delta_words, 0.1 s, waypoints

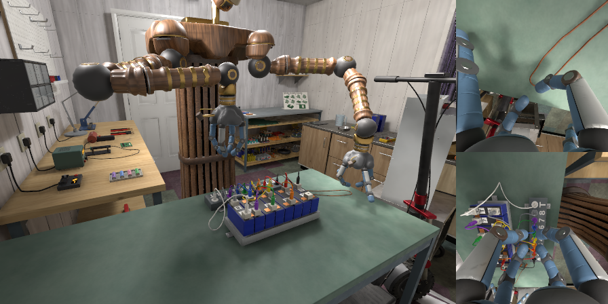R -1 281 824, 0 100 0, 32 0 95, 30, tips 0 -25 179, 25 0 179, 0 25 179, -25 0 179. L 593 492 934, 0 100 0, -100 0 1, 25, tips 0 22 163, 143 0 160, 0 -22 163, -143 0 160. Base. Camera 529, 0 33 94, 100 -1 0

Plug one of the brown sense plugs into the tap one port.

R left 1 away 1 tipaway 0 open 1t500499500i501500500m500501500r500500500 L right 1 down 27 away 1 tipaway 0 open 1t500500499i504500496m500500500r497500497 B500500500
